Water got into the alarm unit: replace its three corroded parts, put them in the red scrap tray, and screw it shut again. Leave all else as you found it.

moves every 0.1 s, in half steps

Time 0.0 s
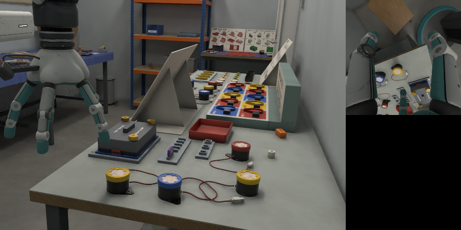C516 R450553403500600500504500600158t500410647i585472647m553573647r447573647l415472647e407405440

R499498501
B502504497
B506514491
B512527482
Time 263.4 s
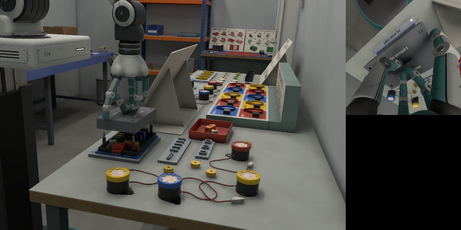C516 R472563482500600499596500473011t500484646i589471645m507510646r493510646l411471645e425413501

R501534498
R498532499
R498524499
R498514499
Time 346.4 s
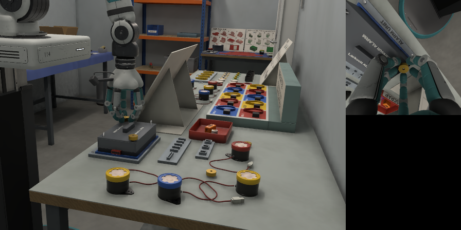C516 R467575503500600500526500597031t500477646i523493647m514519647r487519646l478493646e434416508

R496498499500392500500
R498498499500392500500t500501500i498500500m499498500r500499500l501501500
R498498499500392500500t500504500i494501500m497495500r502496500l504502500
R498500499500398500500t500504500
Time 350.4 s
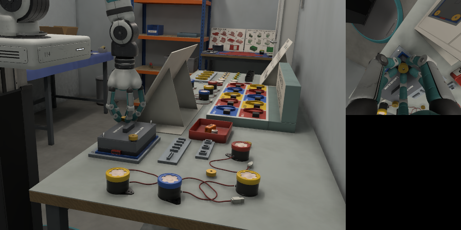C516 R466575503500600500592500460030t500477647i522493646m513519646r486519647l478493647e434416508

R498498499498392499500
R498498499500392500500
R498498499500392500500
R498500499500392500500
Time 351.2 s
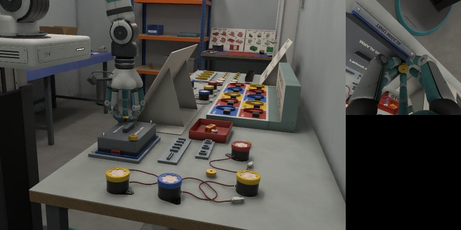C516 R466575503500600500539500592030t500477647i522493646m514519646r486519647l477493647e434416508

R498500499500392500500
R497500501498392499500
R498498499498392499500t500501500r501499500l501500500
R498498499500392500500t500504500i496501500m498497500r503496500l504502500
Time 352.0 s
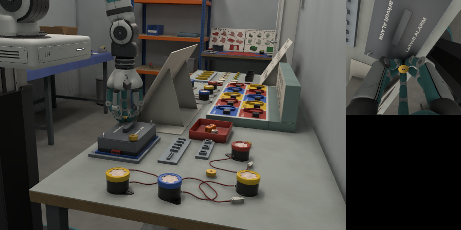C516 R466575503501600501429500570022t500482647i518494647m512516647r489516648l482494647e434416508

R497500501500576500500t500507496i490503494m494492494r508490493l511503494
R498500499500600500500t500507495r508489492l511503493
R498498499502606501500t500509495i488505493m492492493r507488492l512503493
R497498498502606501500t500509495i487506492m492491493r507487492l513504493
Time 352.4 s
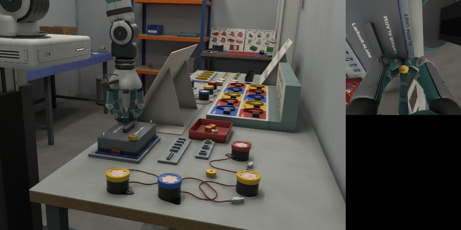C516 R467576503500600501492499600020t500482646i517494646m511514645r490515646l484495646e434416508

R497496498500606500500
R497496501500606500500
R497496501500606500500i488505493
R498498499502606501500
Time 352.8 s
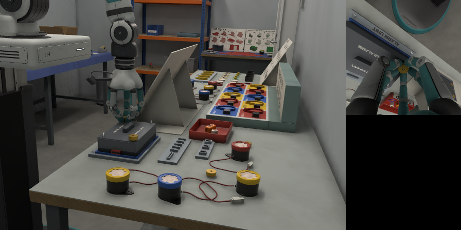C516 R466576503500600500565500576019t500483646i517494646m511514645r490514646l483494646e434416508

R498498499503606499500
R498498499501606498500
R498496499500606500500
R497496501502606501500
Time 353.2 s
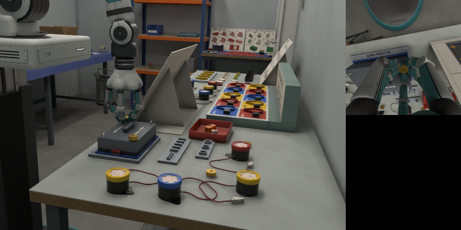C516 R466576503500600500600500509019t500483646i517494646m511515645r490514646l484494646e434416508

R498496499502606501500
R498498499500606500500
R497498501500606500500
R497496501501608498500
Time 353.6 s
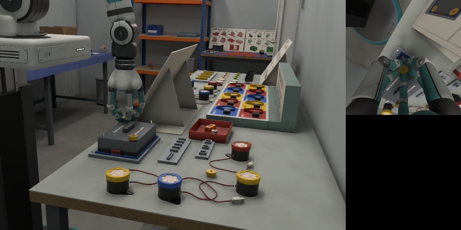C516 R466576503500600500577500437020t500483646i517494646m511514645r490515646l483495646e434417508

R497496498501608498500
R498496499502606501500i489506493m492493495r506486492l512502493
R497496501502604501500t500506497i492505495m493497497r503489494l508500496
R498498499500578500500i492506495l508499496
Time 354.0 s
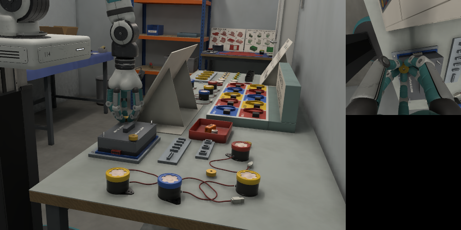C516 R466576503500600500513500401020t500483646i517493646m513514646r491515646l484497646e434416508

R498498499501540498500t500507497i491507495m490496496r504488494l509498496
R498498499501514498500t500508496i489508493m488495494r504487493l511498495
Rt500509495i488509492m487494493r505486492l513498493
hold
Rr505485492l513497494
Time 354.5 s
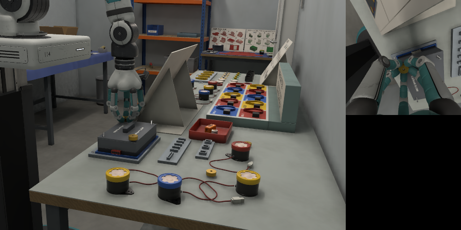C516 R466576503500600501503501400020t500483646i517493645m513513645r491515646l484497645e434417508

Rt500509495i489509493m487495494
Ri489510493l514496494
R497496498
R496494499
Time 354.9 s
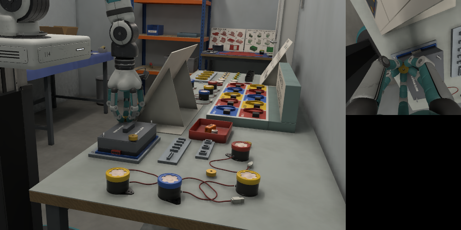C516 R466576503500600501503501400020t500482646i517494645m512514645r490514646l484496646e434416507

Rm486496494l514497493
hold
hold
Rt500506497i493506496m493495496r504490495l509499496
Rt500501499i498501499m498499499r501498499l502500499
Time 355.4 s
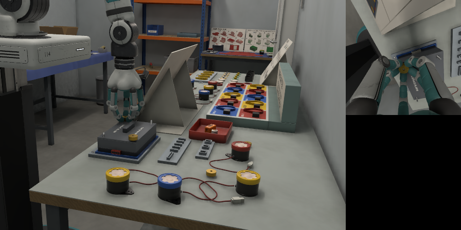C516 R466575503500600501503501400020t500483646i517494646m512515646r490514646l484495646e434416508

Rt500499500i500499500m501500500r500501500l499500500
Ri500500499m500501500
Rt500499500i501501500r499500500l499499500
Ri501500500m500501500
Rt500498499i502500499m501502499r498501499l498499499
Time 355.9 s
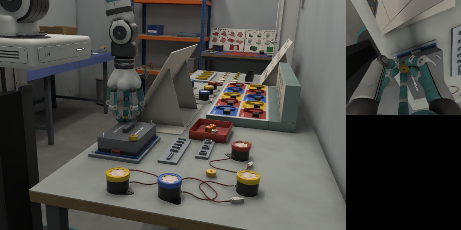C516 R466575503501600501502501400025t500480646i519493646m514516646r489516647l482494646e434416508

hold
Rt500499500i501500500
Rt500498501i501500501m500501501r499502501l498499501
Ri501500501m499501501l498499501
Rt500498501i501500501m499501501l498499501
Rr499501500
Ri501500500
Ri501500500
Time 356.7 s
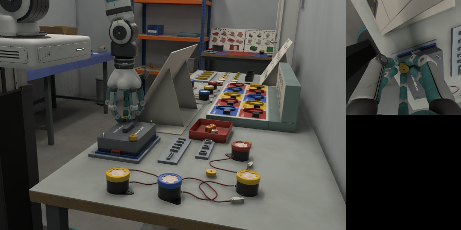C516 R466575503501600501502501400030t500477647i522493646m514518646r486519647l478493646e434416508

R498494499
R498476499497500501500
R504462488497496501500t500497500i502499500m501502500r499502500l497499500
R523464455500480500500
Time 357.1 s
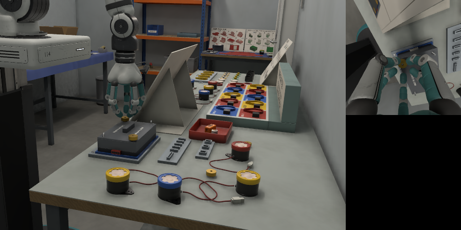C516 R467570501500600499505499400033t500475647i523492646m514519646r486520647l477493646e429414508

R544476421500462500500i502499500m501502500r499502500
R556488400499444502500r499501500
R563494395499432502500
R567498396500424500500
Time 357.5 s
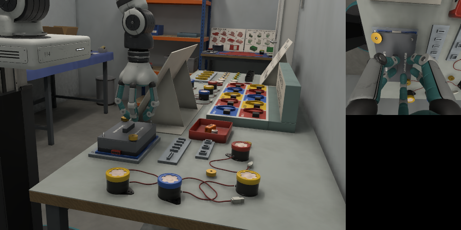C516 R480568480500600500546500411036t500474647i524492646m515521646r485521647l475492646e432416500

R572498399500416500500
R576498404498412499500
R584498410498410499500
R590498416498410499500
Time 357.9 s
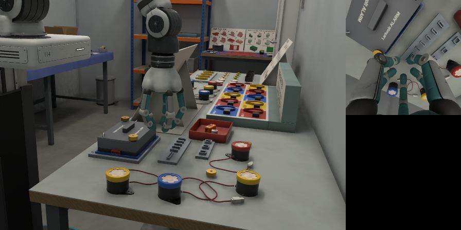C516 R497568460500600501590500457036t500474647i525492646m515521646r485521647l475492646e440424490

R595498422498414499500
R598500429498420499500
R596506435498426499500
R589518442498440499500
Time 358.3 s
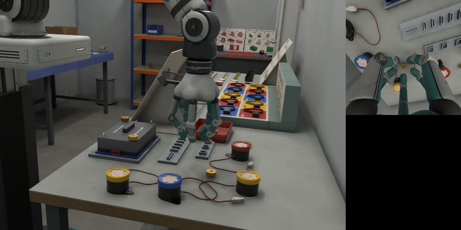C516 R518569446500600500599500513036t500474647i525492646m515521646r485521647l475492646e450436482

R571528454498456499500
R542532471498472499500
R519526486498484499500
R505514496
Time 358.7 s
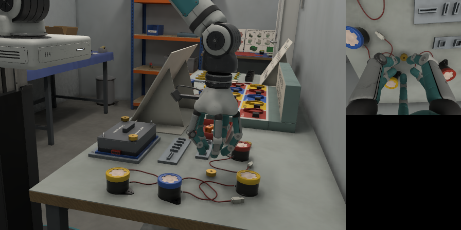C516 R527575440499600500595501531036t500474647i525492646m515521646r485521647l475492646e457448478

hold
R497498501499500497500
hold
hold
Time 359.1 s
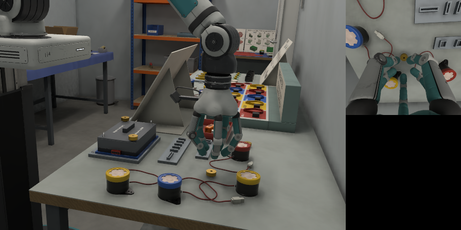C516 R527575440500600500595500531036t500474647i525492646m515521646r485521647l475492646e457448478

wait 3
R498500503
hold
R499498502
hold
R498498499
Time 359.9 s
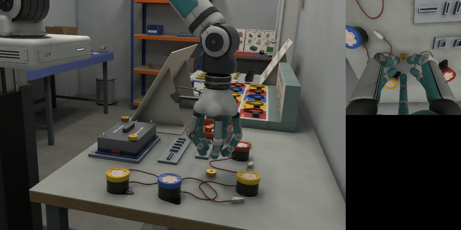C516 R527576440500600500595500531036t500474647i525492646m515521646r485521647l475492646e457448478

R497512501
R497530501
R497544501
R498552499
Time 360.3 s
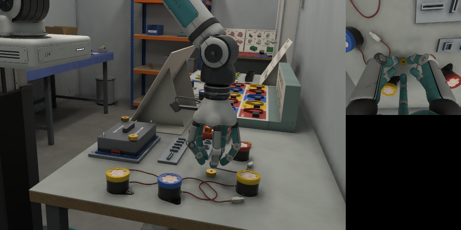C516 R527583440500600500595500531036t500474647i525492646m515521646r485521647l475492646e459452477

R498546499
R497534501
R499516502
hold
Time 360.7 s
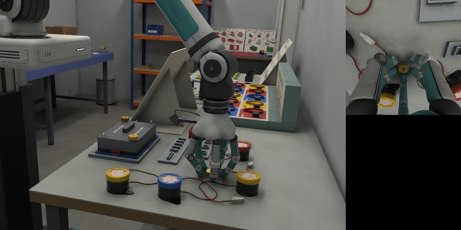C516 R527589440500600500595500531036t500474647i525492646m515521646r485521647l475492646e461457476

hold
R497498501t500501500r500499500
Rt500504500i496501500m498497500r502497500l503501500
Rt500505500i496502500m497496500r503496500l504501500
R498498499t500505500i496502500r503496500l504501500
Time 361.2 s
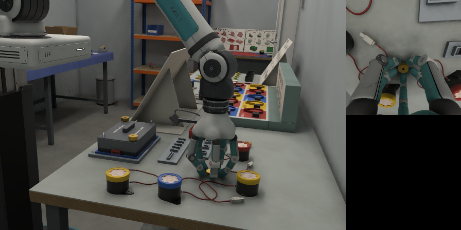C516 R527589440500600500595500531029t500478647i522493647m513518647r487518647l478493646e461457476

Rt500505500i495502500m497496500r503496500l504501500
Rt500504500i495501500m497496500r503496500l504501500
Ri496501500l504501500
Rt500503498i496501497m497496497r503497497l504501498
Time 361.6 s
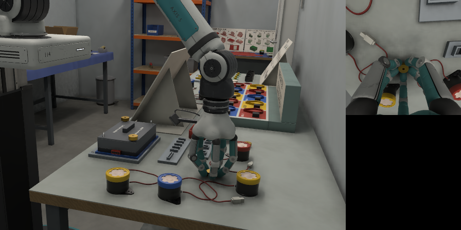C516 R527589440500600500595500531022t500481647i518494647m511516647r489515647l482494647e461457476

Rt500506496i492503494m495492494r505493494l507503495
Rt500507496i491503494m494491494r506492494l508503495
Rm495492495r505493496
Ri492503496
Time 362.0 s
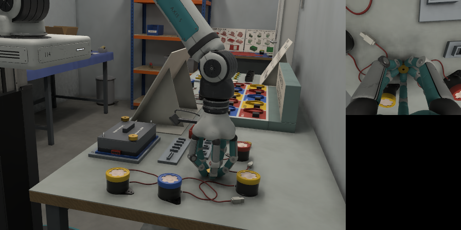C516 R527589440500600500595500531020t500482646i517494645m510515646r489514645l483494645e461457476

Rl507502496
hold
hold
R499478502
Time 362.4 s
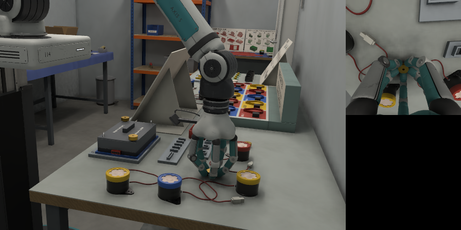C516 R527589440500600500595500531020t500482646i517494645m510515646r489514646l483494645e461457476

R493458503500496500500
R468440512500480500500
R435434523500462500500
R410436532500444500500
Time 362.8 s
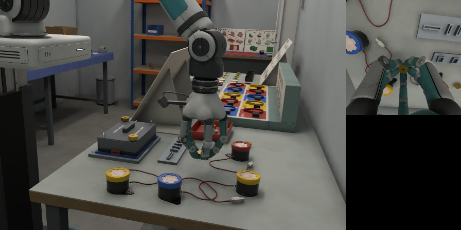C516 R518577444501600499587500549020t500482646i517494645m510515646r489514646l483494645e455445479

R393446538499428502500
R386456543501416503500t500508496i490505495m494490494r506491495l509502496
R384460544501410503500t500509495i489505494m493489493r507490494l511502495
R383464543501406503500t500510494i488505493m493488492l511503494
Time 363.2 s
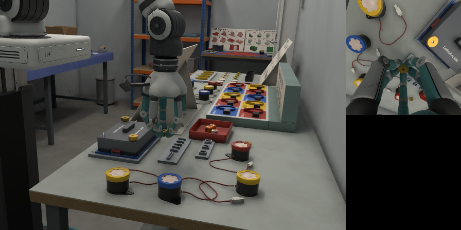C516 R494568453501600499542500591019t500482646i517494645m510515646r489514646l483494645e441427485

R382468545501406503500t500510495m493488493
R380472544502410501500
R382476545502416501500i489505494
R390484540499430502500
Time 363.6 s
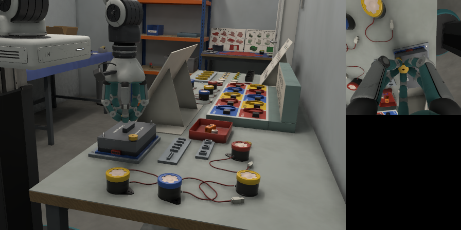C516 R469562462501600500480500598019t500483646i517494645m510515646r490514646l483494645e425415492

R405494536499444502500
R433510524502464501500
R459518513502480501500
R482514505t500508496i491504495m495489494r506492495l508502496
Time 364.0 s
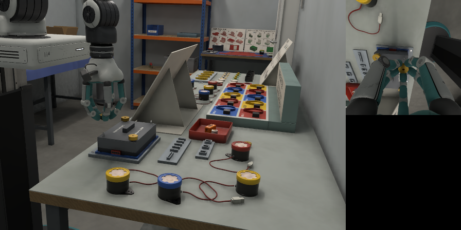C516 R456564467500600500458500591019t500483646i517494645m510515646r490514646l483494645e418411495

R494504501499496502500t500506496i493503496m496491495r504494496l506502497
hold
R500500500500500500500i493504496
Rt500507497
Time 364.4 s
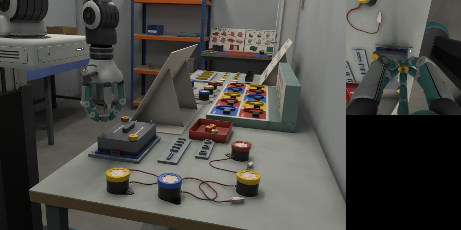C516 R457565467500600499457500590020t500482645i517494645m511515646r489514645l483494645e418412494

hold
R497500501
R497514501
R500530500
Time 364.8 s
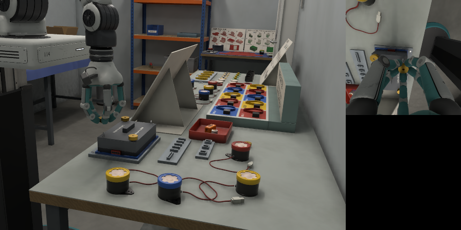C516 R456567467500600500457500590020t500482646i517494645m511515646r489514645l483494645e420412494

R501534498
R498528499
R497518501
R497510501
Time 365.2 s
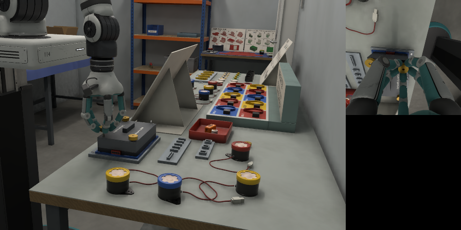C516 R457573467500600500457500590020t500482646i517494645m511515646r489514645l483494645e425415490

R500504500
R503500499
hold
R498500503
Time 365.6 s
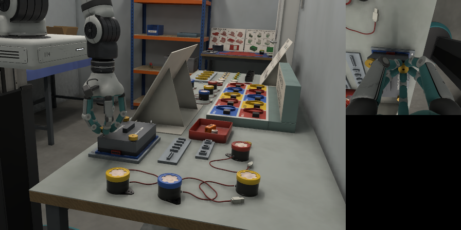C516 R457573467500600500457500590020t500482646i517494645m511515646r489514645l483494645e426416489

R496500502
R494500501
R494500498
R495498497
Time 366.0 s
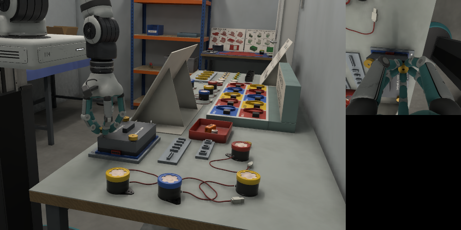C516 R456573467500600499457500590020t500482646i517494645m511515646r489514645l483494645e426416489

R498498496
R499500497
R501500498l507501497
R503500499r504494497
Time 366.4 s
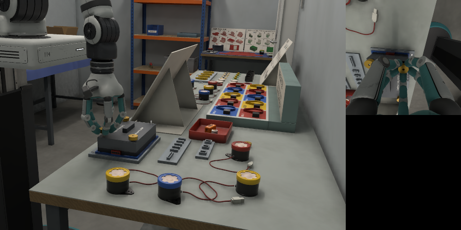C516 R457573467500600500457500590020t500482646i517494645m511515646r489514645l483494645e426416489

R500500500
R497500501
R496500502
hold
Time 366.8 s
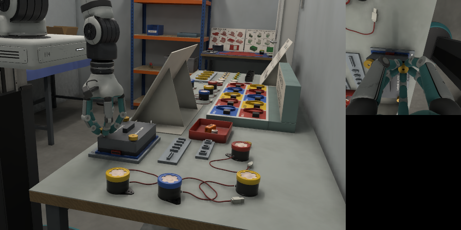C516 R457574467500600500457500590020t500482646i517495645m511515646r489514646l483494645e426416489

hold
hold
R498506499
R498510499
R498508499500504500500
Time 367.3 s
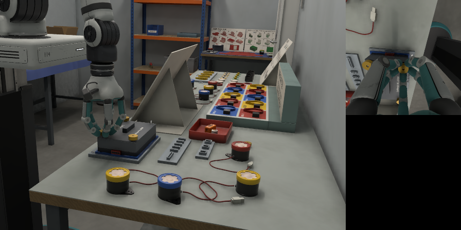C516 R457575467500600500457500590020t500482646i517495645m511515646r489514646l483494645e427417488

R497502501500514500500
R497500501500548500500t500508496i492503496m495490494r506493496l508503496
R497500501500586500500t500510495i489504495m493488493r507491495l510503495
R497500501501606498500t500511494i489505494m493488492r507490494l511503494
